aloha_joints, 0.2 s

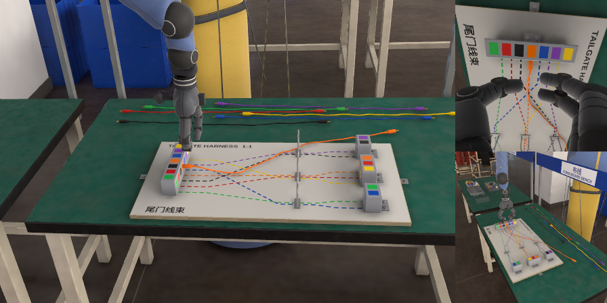R joints 83 76 -115 102 -60 -9 -21, 563 -628 121, -2 -1 -100, -71 71 0, 24, tips 0 -24 158, 15 22 160, -15 23 160. Torso joints 939. Base. Camera 1666 -1317 882, -68 51 -52, 62 78 -6
[1.443, 1.322, -2.007, 1.773, -1.051, -0.150, -0.360, 0.16, 0.000, -0.024, 0.158, 0.015, 0.022, 0.160, -0.015, 0.023, 0.160, 0.939, 0.000, 0.000, 0.000]

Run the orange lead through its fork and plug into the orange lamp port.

[1.450, 1.302, -1.992, 1.797, -1.077, -0.156, -0.332, 0.16, 0.000, -0.025, 0.159, 0.015, 0.023, 0.160, -0.015, 0.023, 0.160, 0.939, 0.000, 0.000, 0.000]
